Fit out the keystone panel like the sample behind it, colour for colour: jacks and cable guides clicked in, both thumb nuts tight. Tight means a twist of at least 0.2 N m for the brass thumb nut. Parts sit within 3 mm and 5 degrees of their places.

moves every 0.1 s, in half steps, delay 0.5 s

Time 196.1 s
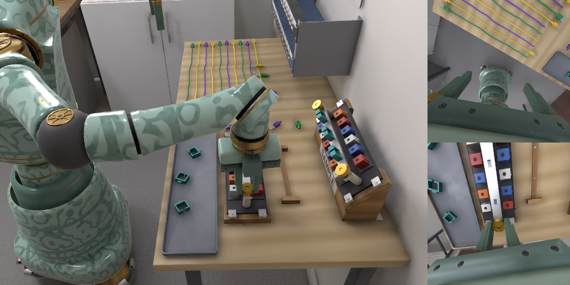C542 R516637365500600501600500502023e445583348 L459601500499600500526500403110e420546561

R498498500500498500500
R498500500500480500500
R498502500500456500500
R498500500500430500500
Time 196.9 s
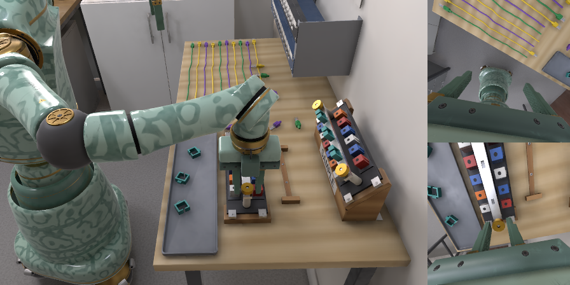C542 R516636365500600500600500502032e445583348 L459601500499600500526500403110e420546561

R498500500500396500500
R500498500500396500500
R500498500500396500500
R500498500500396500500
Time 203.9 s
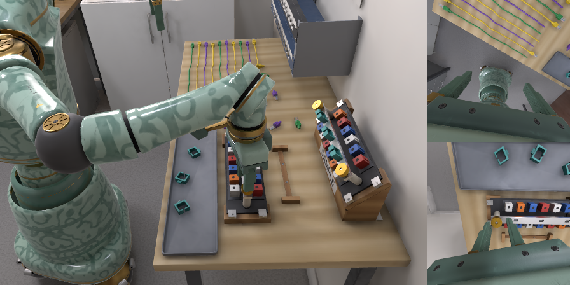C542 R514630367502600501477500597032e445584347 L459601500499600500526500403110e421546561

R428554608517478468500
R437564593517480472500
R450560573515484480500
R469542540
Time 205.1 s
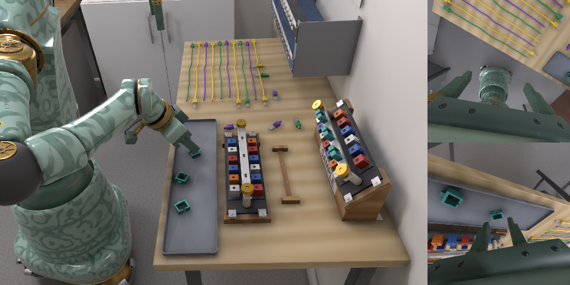C542 R485645411543586527448500585037e425587335 L459601500499600500526500403110e421546561

R500526498
R498522500500500500500
R498514502
hold
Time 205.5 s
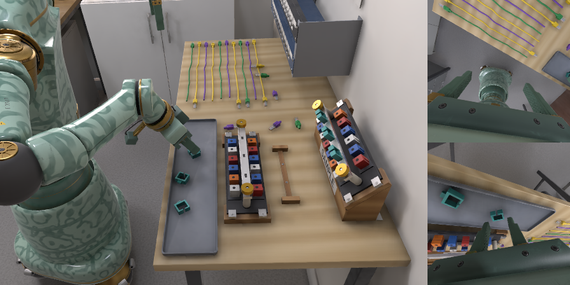C542 R485646411543587526448500585037e425587335 L459601500499600500526500403110e421546561

hold
R500498500500500500463
hold
hold
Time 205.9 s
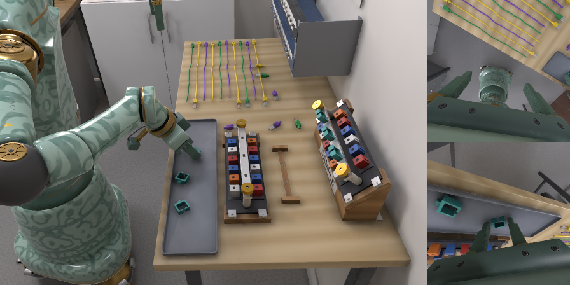C542 R486651411542587525448500585037e427588336 L459601500499600500526500403110e421546561

R498500500
hold
hold
R500486500
R502468498498496502500
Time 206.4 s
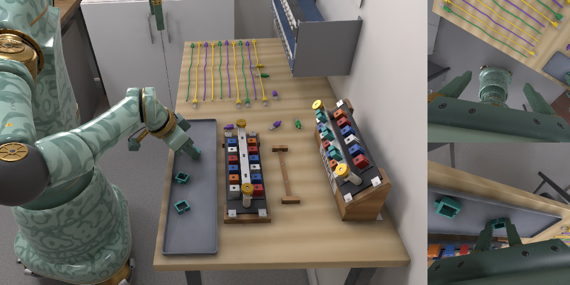C542 R486651411542587525448500585027e427589336 L459601500499600500526500403110e421546561

R509440497493480509500
R519416497485460520500
R529410498471436530500
R535418499460418532500e600484560
R536448500453410529500e607480578
R537476498448408522500e598480584
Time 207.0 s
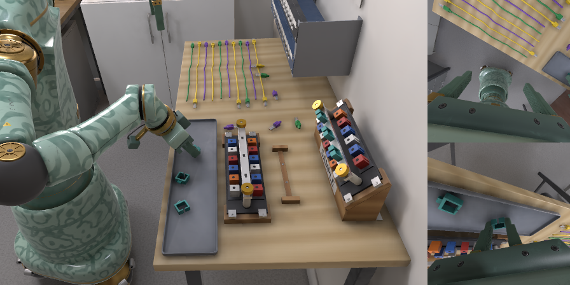C542 R486648411542587525447501585027e426588336 L459601500499600500526500403110e421546561

R537494496444406511500
R539496494441408501500
R539498494443408491500
R537498496446408481500
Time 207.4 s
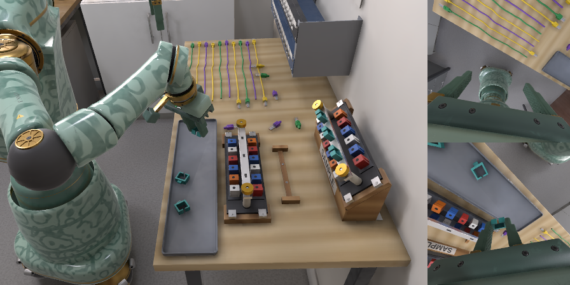C542 R491631410514597520416501555027e439586343 L459601500499600500526501403110e420546561

R537500496450406472500
R537500498455408465500
R537502498464410458500
R535502495473414455500
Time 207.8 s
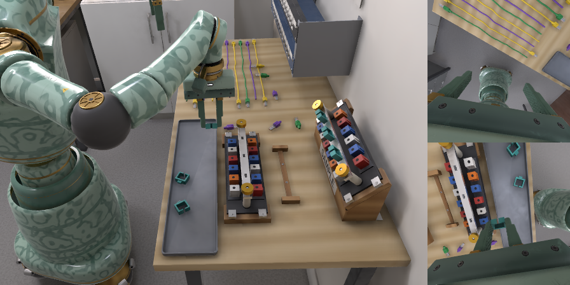C542 R499628409502599483401500489027e457582360 L459601500499600500526501403110e420546561

R532500493481418452500
R529498496487422453500
R520496501493442465500e425498437
R510498504499468480500
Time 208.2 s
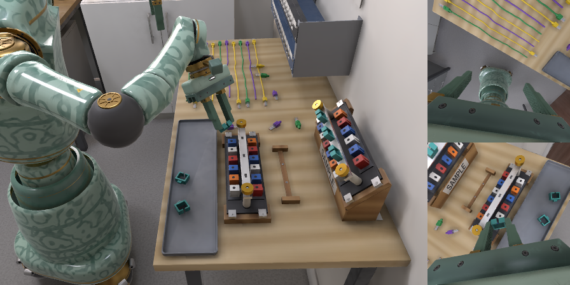C542 R507628409540583462431501428027e459588363 L459601500499600500526500403110e420546561

R504506501501486492500
R500514500
R498516498
R500512500
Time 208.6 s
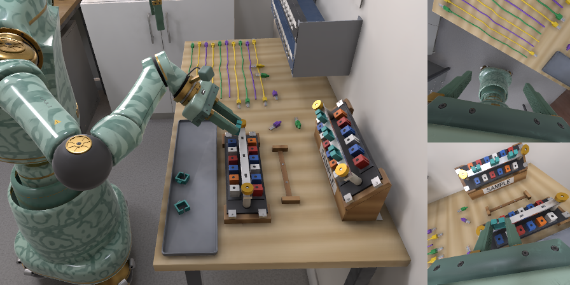C542 R515629407581557487484500401027e443597347 L459601500499600500526500403110e420546561

R500506500
hold
hold
R500500498498500500500
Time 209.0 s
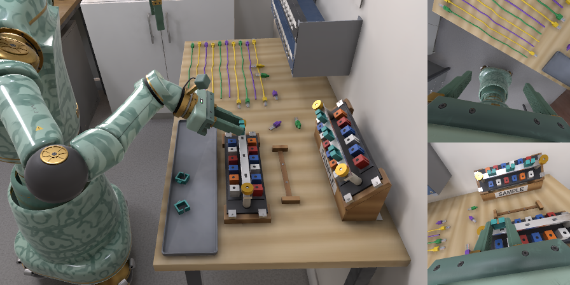C542 R516630408587550499499500400027e437597343 L459601500499600500526500403110e420546561

R500504498498500498500
R500506498
R500506500
R500506500
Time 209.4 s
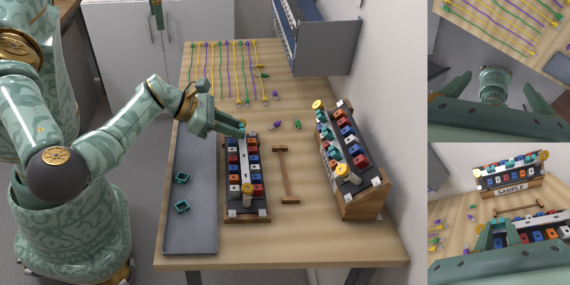C542 R516631408587550499499500400027e437597343 L459601500499600500526500403110e420546561

R498508500
R498514500
R498520500
R498528500
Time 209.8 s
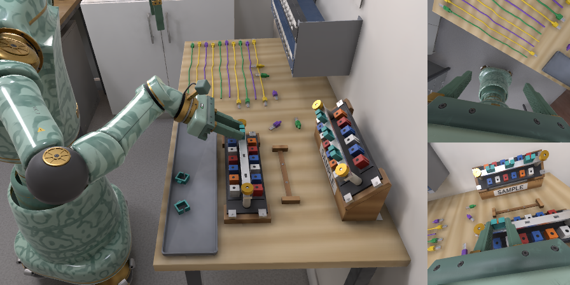C542 R516632407587549499499500400027e437598343 L459601500499600500526500403110e420546561

R498532500
R498534500
R500530500
R498518500
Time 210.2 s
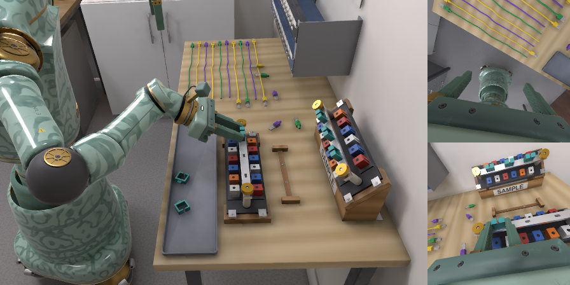C542 R516634407588548499499500400027e437598343 L459601500499600500526500403110e420546561

R498504500
R498500500
R498498500
hold
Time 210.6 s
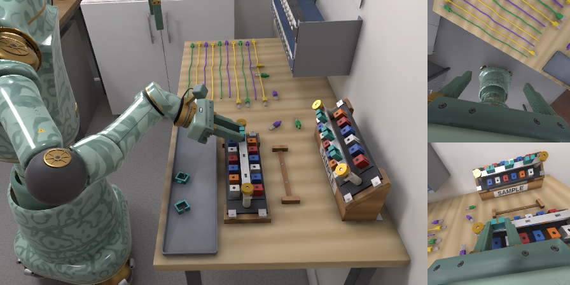C542 R516634407589545499499500400027e437599343 L459601500500600500526500403110e420546561

hold
R498498500500500502510
R498500500500500502506
hold
